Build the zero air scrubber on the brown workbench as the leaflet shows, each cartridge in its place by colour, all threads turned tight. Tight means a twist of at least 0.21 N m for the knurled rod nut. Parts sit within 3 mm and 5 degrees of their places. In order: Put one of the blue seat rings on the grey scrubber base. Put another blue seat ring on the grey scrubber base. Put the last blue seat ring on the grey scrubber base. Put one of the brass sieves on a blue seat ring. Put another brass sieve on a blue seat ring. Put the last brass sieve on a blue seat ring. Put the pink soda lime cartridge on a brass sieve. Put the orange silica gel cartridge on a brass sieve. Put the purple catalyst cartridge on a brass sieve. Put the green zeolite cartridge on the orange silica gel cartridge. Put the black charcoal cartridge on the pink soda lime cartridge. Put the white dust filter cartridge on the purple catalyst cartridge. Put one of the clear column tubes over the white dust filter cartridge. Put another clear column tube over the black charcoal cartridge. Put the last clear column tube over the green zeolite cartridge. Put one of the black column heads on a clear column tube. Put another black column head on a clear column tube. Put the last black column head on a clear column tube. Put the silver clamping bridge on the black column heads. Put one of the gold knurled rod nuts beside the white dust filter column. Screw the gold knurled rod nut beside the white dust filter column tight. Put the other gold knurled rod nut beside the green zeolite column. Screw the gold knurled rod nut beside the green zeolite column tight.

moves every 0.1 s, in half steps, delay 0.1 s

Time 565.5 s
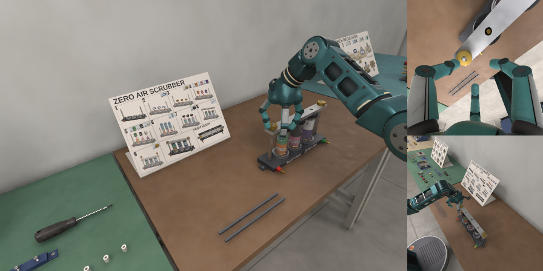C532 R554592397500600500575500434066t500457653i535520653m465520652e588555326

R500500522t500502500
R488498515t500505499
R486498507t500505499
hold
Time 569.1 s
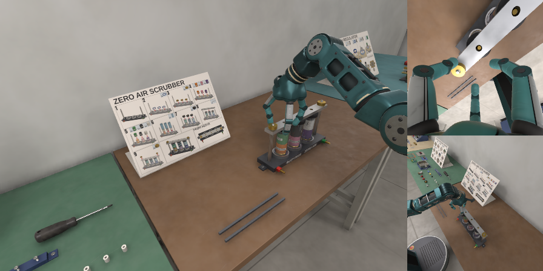C532 R559592402500600501575500434068t500454653i535520653m465520652e589554329

R513500478t500506499
R506500472t500506499
R496500471
R488500472
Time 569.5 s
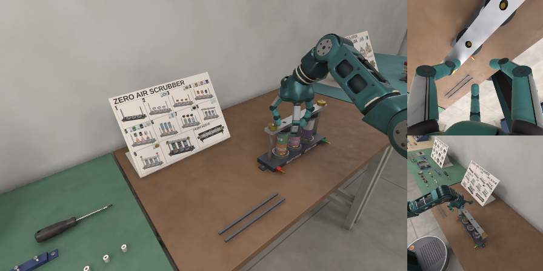C532 R563592398500600501574500433062t500462652i535520653m465520652e591556324

R480502479
R478500487t500498500
R477500494t500497500
R475500499t500495501
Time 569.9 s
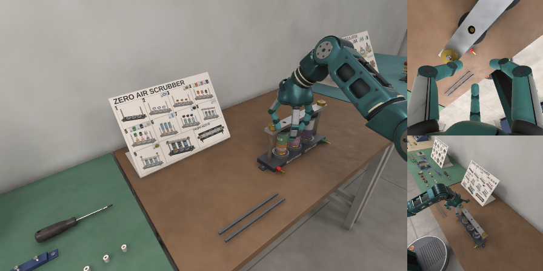C532 R560592394500600500575500434061t500464652i535520653m465520652e590556322

R475500508t500493501
R478500518t500492501
R484500526t500491501
R493500530t500491502
